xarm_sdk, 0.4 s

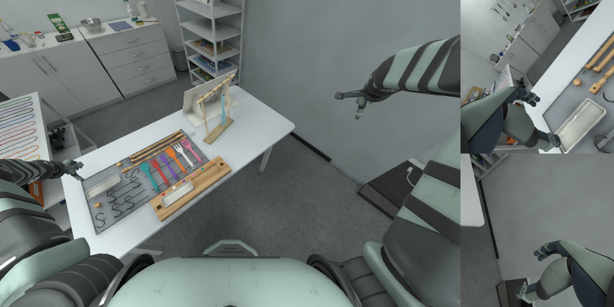R 562 -448 459, 2 -31 -95, 87 -46 17, 61, tips 12 3 105, 20 76 105, 6 76 105, -8 34 55. L 450 686 182, -1 0 -100, -77 -63 1, 66, tips 13 0 104, 20 -78 105, 6 -78 105, -8 -34 55. Base. Head 0 55. Camera 127 2 806, 57 0 -82, 0 -100 0
right.set_servo_cartesian([562.3, -447.8, 458.8, 170.2, 15.1, 59.6])
right.set_gripper_position(641)
right.move_thumb(12.2, 2.7, 104.6)
right.move_index(20.2, 76.1, 105.2)
right.move_middle(5.5, 76.1, 105.2)
right.move_ring(-8.1, 33.7, 55.1)
left.set_servo_cartesian([450.3, 685.8, 182.0, 179.7, 0.5, -50.7])
left.set_gripper_position(692)
left.move_thumb(12.8, -0.1, 104.1)
left.move_index(19.9, -78.3, 105.1)
left.move_middle(5.6, -78.3, 105.2)
left.move_ring(-8.4, -33.8, 55.1)
base.move(0.0, 0.0, 0.0)
head.move(0.1, 55.0)

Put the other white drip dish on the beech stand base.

right.set_servo_cartesian([561.6, -447.9, 451.5, 170.2, 15.0, 59.6])
right.set_gripper_position(645)
right.move_thumb(12.0, 2.4, 104.6)
right.move_index(20.2, 75.9, 105.2)
right.move_middle(5.6, 76.4, 105.2)
right.move_ring(-8.1, 33.4, 55.0)
left.set_servo_cartesian([450.6, 685.5, 174.7, 179.7, 0.5, -50.7])
left.set_gripper_position(691)
left.move_thumb(12.9, 0.6, 104.1)
left.move_index(19.9, -78.1, 105.1)
left.move_middle(5.1, -78.7, 105.2)
left.move_ring(-8.4, -33.8, 55.2)
base.move(0.1, 0.1, 0.0)
